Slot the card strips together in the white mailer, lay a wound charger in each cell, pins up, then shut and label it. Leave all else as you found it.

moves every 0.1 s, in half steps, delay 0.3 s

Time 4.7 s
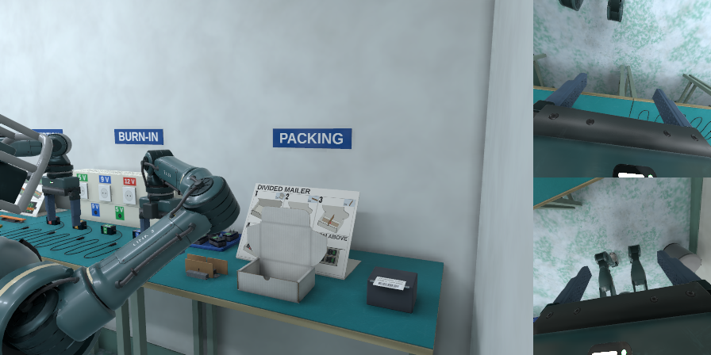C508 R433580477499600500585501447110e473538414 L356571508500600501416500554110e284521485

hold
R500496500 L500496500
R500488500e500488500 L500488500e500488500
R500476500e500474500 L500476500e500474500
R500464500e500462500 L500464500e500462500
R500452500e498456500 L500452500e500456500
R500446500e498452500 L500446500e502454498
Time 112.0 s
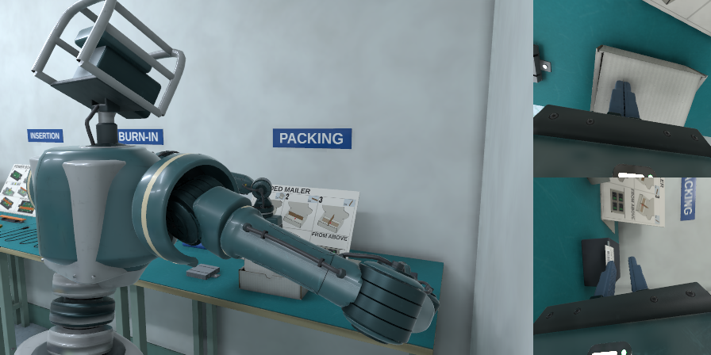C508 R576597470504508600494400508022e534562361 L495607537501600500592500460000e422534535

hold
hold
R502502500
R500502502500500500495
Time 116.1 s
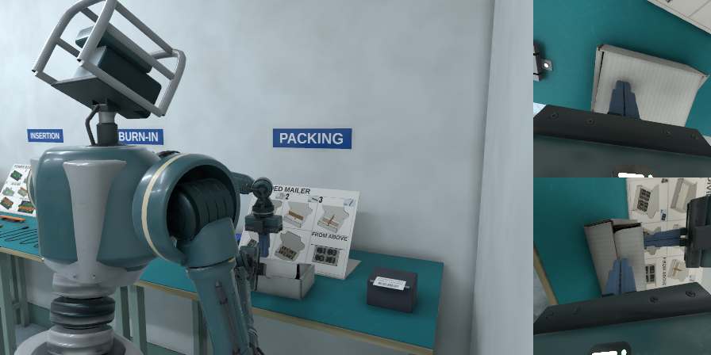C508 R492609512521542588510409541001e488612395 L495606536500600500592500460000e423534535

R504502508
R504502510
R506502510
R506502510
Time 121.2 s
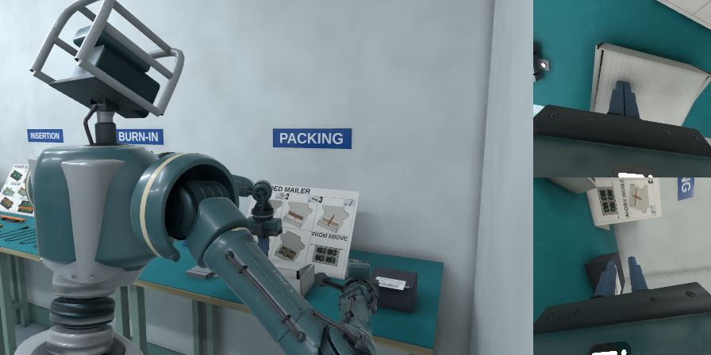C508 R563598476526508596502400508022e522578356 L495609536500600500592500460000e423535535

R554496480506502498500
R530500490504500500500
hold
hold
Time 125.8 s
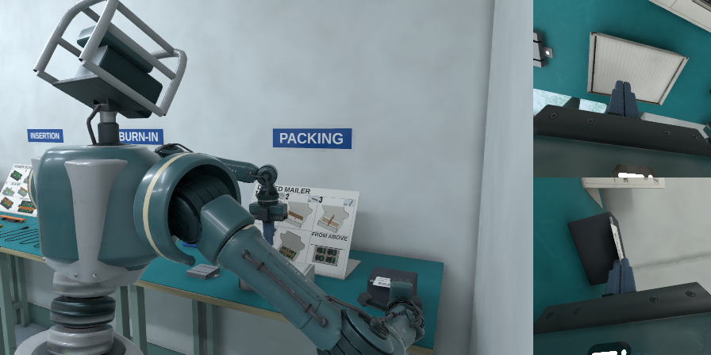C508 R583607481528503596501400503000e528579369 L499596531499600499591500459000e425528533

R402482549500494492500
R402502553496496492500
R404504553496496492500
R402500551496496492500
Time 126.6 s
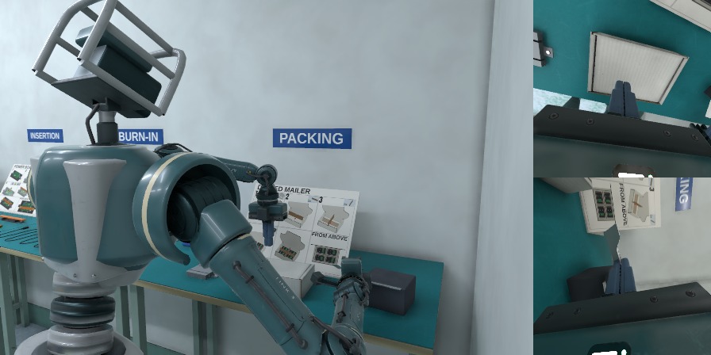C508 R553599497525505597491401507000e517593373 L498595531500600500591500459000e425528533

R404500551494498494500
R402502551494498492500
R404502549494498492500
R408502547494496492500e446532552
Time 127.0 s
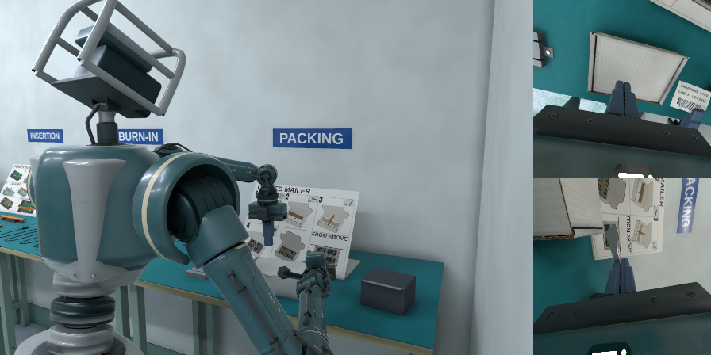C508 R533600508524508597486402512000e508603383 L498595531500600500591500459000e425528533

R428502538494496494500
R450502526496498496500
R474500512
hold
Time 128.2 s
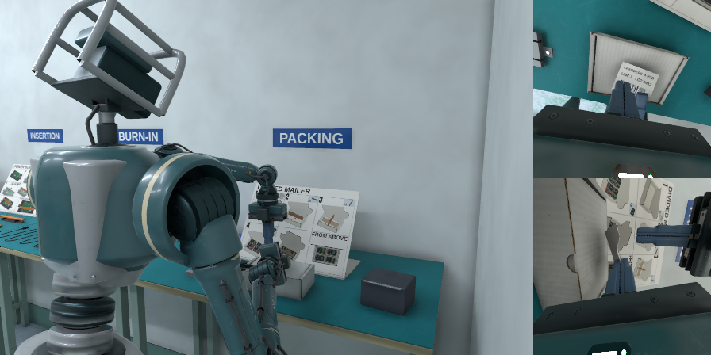C508 R509601521522512597479404517000e496610395 L498597531500600500591500459000e425530533

R500518498500494500500 L504546504
R500512500 L504536504
L500524502
L500516502
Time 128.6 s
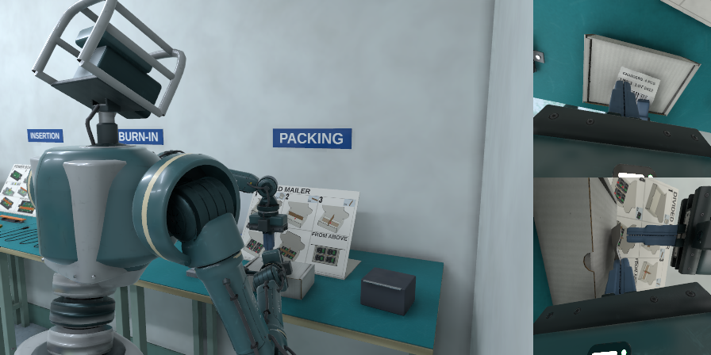C508 R509606521517514598479404517000e499608393 L499607532500600500591500459000e427536532

L500512500
L498510502
R500498500500500500512
L498508502
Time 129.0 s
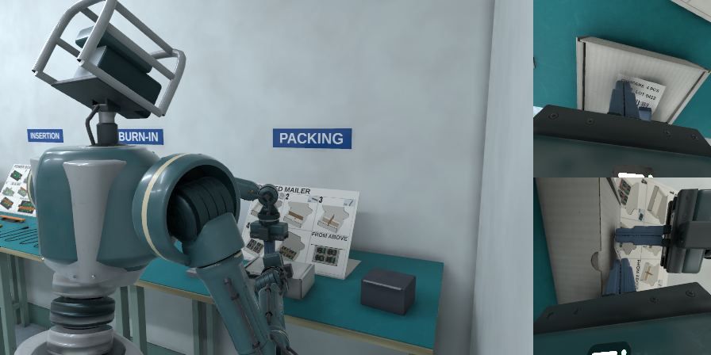C508 R509608521516513598479404517000e499608393 L499611532500600499591500459000e427538532

hold
hold
R500502498 L498508500500498500500
R498500488
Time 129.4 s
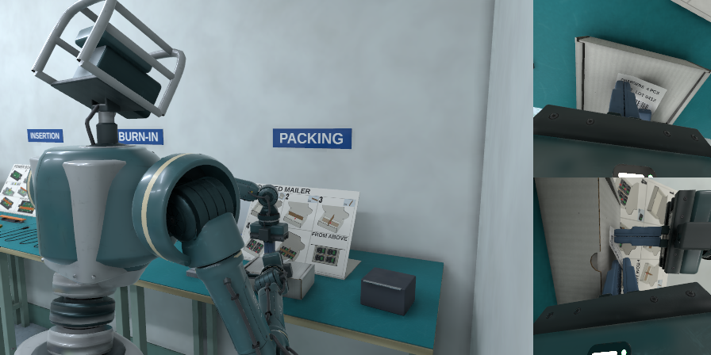C508 R509607521516513598479404517012e499608393 L499612532500600500591500459000e427538532

R498498476
R496494466
R492490462 L500506500
R488480456 L504498492
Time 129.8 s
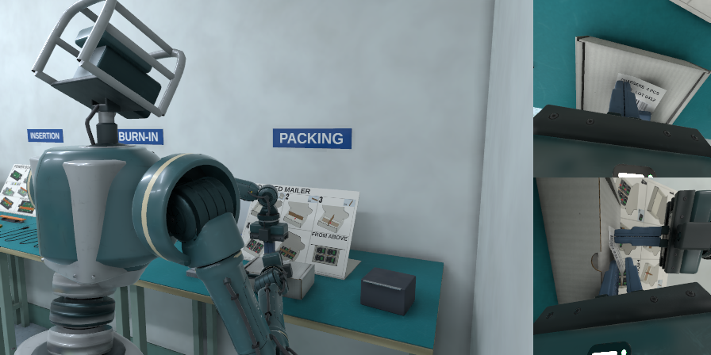C508 R508607520516513598479404517012e499608391 L499612532501600500592499460000e427538532

R482470452500500500518 L510490484
R476460448 L516498480
R474456448 L516510486
R480466460 L510514492
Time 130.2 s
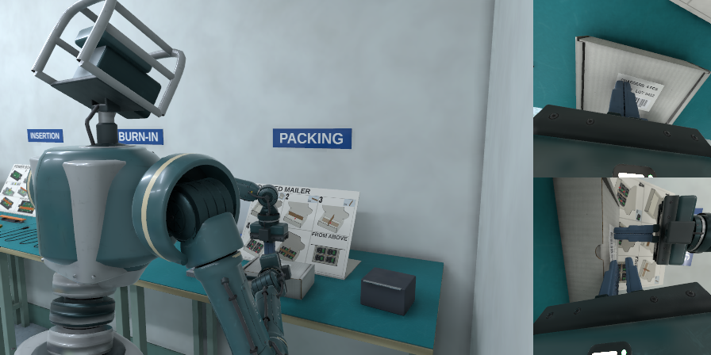C508 R506604511516514598479404517014e498607382 L500611531500600500592500460000e428537531

R486476472 L506506496
R494488488 L512498496
L520490494
L522498490
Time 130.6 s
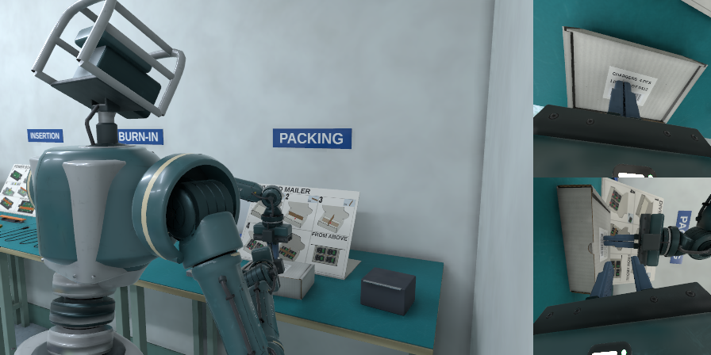C508 R501596502516513598479404517030e498605375 L502612529500600500592500460001e430538530

R498500500 L518510490
L510514492
L506506498
L512498496
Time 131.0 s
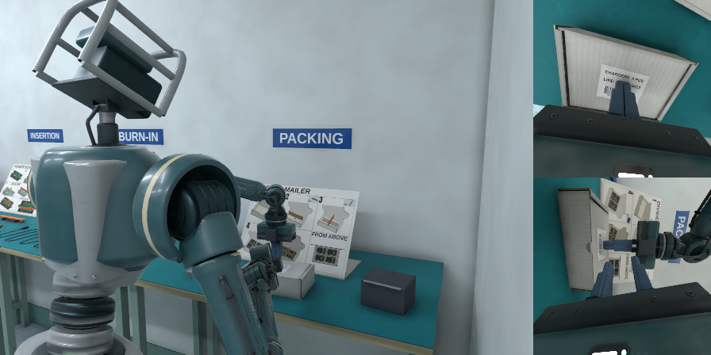C508 R501595501516513598479404517030e498605374 L506611527500600500592500460000e433539527

L520490494
L522498492
L518512490
R500500500 L510516492
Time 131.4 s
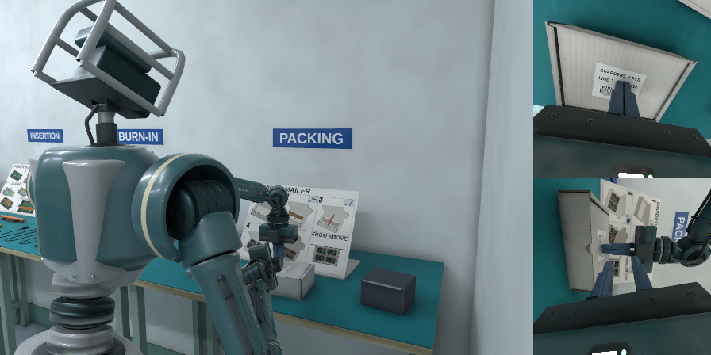C508 R500595501516513598479404517030e498605374 L508611527500600500592500460000e435539525

L504506498
L504494498
L500476498500502500530
L484448498
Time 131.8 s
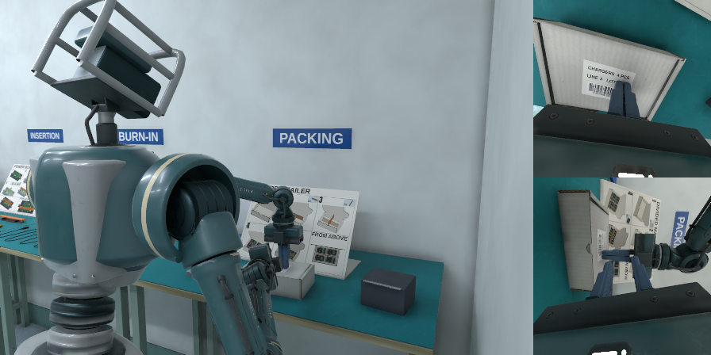C508 R500595501516513598479404516030e498605374 L510612525500600500592500460001e438540522

L464428500
L450422500
L446428498
L456446498
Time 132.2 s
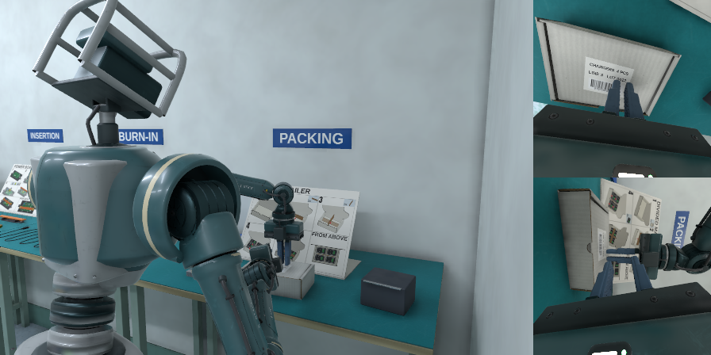C508 R501595500516513598479404517030e498605374 L509605525500600500591500460018e434534526

L470464498
L486484500
L496494500
hold
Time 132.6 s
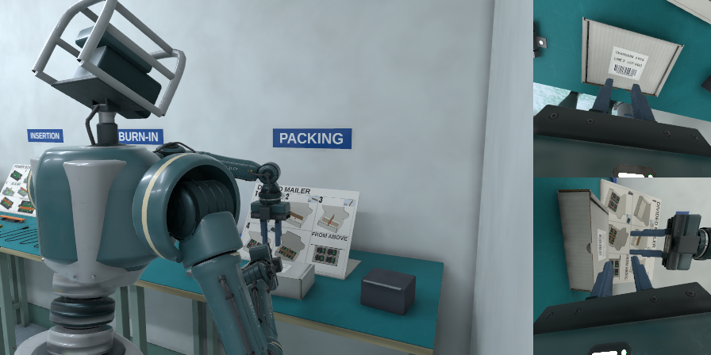C508 R501595501516513598479404516030e498605374 L499591525500600501591500460031e425526533

hold
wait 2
R498498498
R498496496
hold
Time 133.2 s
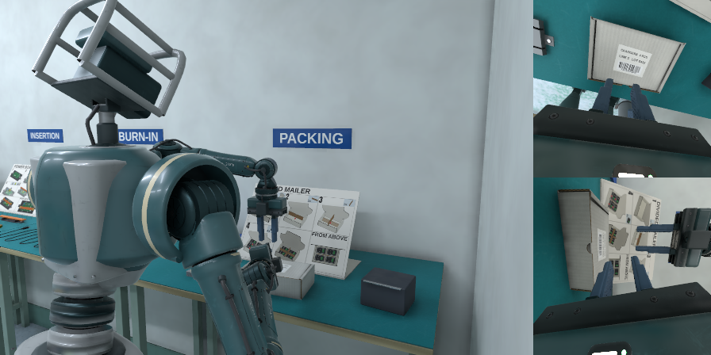C508 R501595501516513598479404517030e498605374 L498590525500600500592500460031e424526533

hold
hold
hold
hold
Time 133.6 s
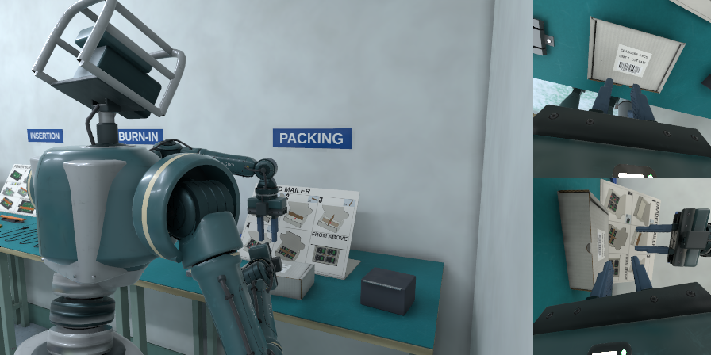C508 R500595500516513598479404517030e498605374 L498590525500600500592500460031e424526533

hold
hold
hold
hold
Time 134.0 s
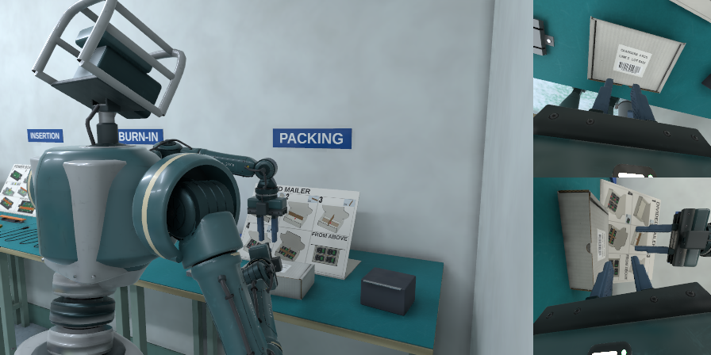C508 R500595500516513598479404517030e498605374 L498590525500600500592500460031e424526533

hold
hold
hold
hold
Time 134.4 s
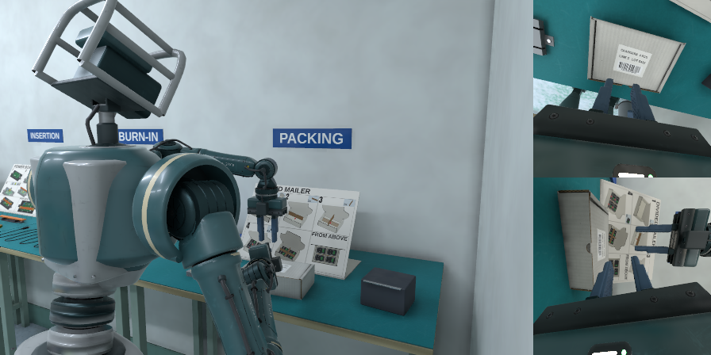C508 R500595500516513598479404517030e498605374 L498590525500600500592500460031e424526533

done
